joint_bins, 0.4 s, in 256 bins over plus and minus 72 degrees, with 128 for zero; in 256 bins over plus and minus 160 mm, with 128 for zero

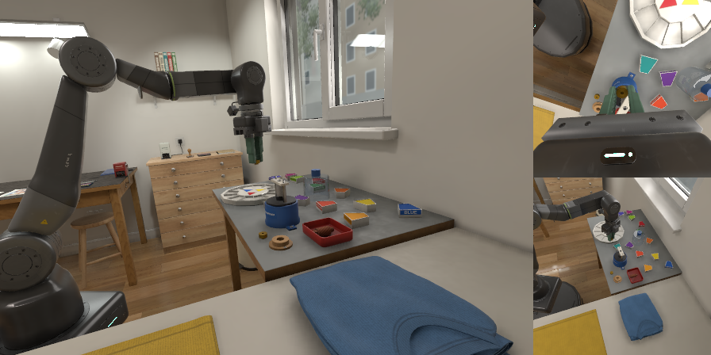R joints -37 33 54 0 93 -109, 540 283 181, 0 0 -100, 56 83 0, 21. Torso joints 245. Camera 652 -452 280, -11 97 -21, 99 10 -8

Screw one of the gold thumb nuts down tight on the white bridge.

135 137 121 128 126 76 1 128
